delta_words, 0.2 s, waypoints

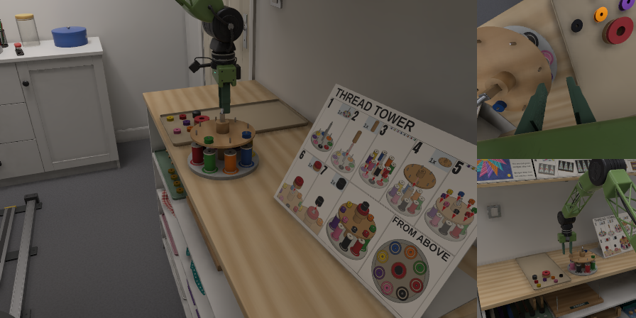R -41 433 1080, 0 100 0, -22 0 98, 36. Base. Camera 1369, 0 48 88, 100 0 0

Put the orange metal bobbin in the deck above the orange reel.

R left 69 down 22 away 64 ccw 5 B500499500
